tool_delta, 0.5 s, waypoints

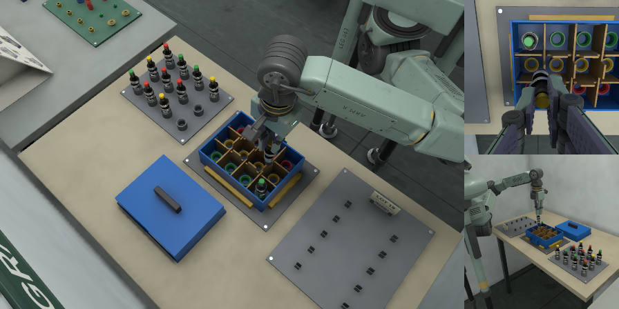R 68 703 405, 0 100 0, -74 0 67, 11. Base. Camera 890, -2 88 47, 100 2 0

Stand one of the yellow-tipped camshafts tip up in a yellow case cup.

R497481513500500500489 B500500500
